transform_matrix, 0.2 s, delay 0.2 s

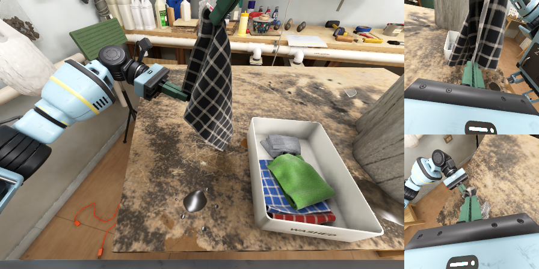R 542 -30 426, 43 50 -75, 75 -66 -1, 2. L 562 52 239, -29 -91 -31, -95 30 0, 2. Base. Head 0 47. Camera 184 0 483, 68 0 -73, 0 -100 0
right matrix: 0.495 0.753 0.435 0.542 0.559 -0.658 0.504 -0.030 0.666 -0.007 -0.746 0.426; gripper: 0.002
left matrix: -0.090 -0.954 -0.285 0.562 -0.302 0.299 -0.905 0.052 0.949 0.004 -0.315 0.239; gripper: 0.002
base: 0.000 0.000 0.000
head: 0.000 0.821

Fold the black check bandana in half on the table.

right matrix: 0.604 0.632 0.486 0.550 0.486 -0.775 0.403 -0.031 0.631 -0.007 -0.776 0.418; gripper: 0.001
left matrix: -0.106 -0.974 -0.202 0.569 -0.473 0.228 -0.851 0.102 0.875 0.005 -0.485 0.254; gripper: 0.000
head: 0.000 0.823
